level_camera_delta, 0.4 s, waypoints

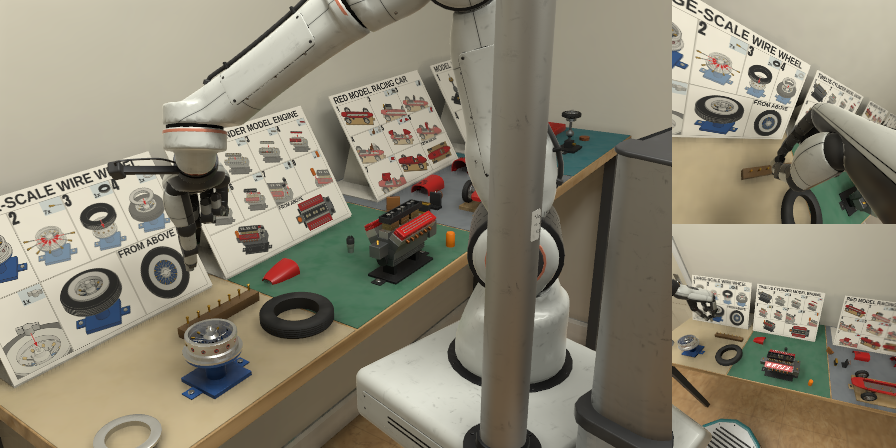R -273 477 1064, -4 100 6, -28 -6 96, 3, tips 21 49 176, 23 82 178, 10 64 89, -14 61 80, -31 59 72. Base. Camera 641, -2 38 92, 100 5 0

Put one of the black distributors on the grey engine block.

R614460586501482499497t502519494i503483494m500500500r499500500l501500501 B500500500
